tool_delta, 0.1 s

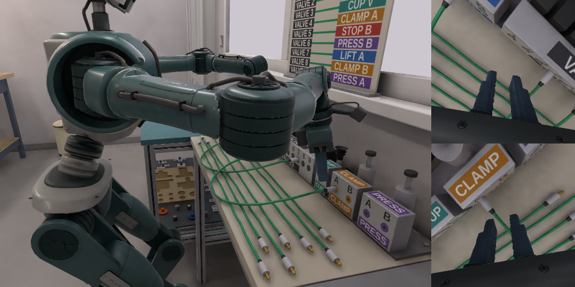R 244 281 574, 21 98 -4, -23 1 -97, 20. L 158 275 918, 17 98 13, 64 -1 -77, 20. Base. Camera 1184, 0 34 94, 100 0 0

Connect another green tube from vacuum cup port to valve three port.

R499513501496499517500 L512465503504500482500 B500500500
